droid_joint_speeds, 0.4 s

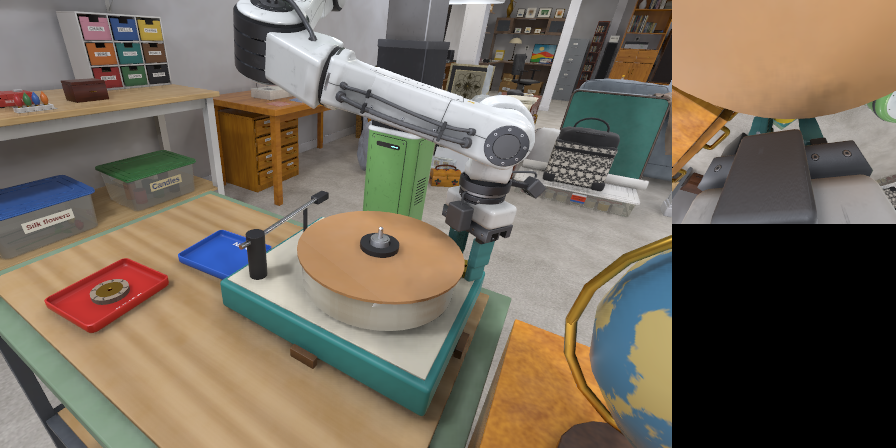R joints -27 74 -103 83 -105 76 -42, 476 471 883, 0 0 -100, -42 -91 0, 37. Torso joints 508. Base. Camera 981 618 1208, -67 -57 -47, -66 75 4

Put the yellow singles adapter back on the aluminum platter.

[0.06, 0.21, 0.13, 0.22, 0.17, 0.18, 0.08, 0.72, 0.000, 0.000, 0.000, 0.000]
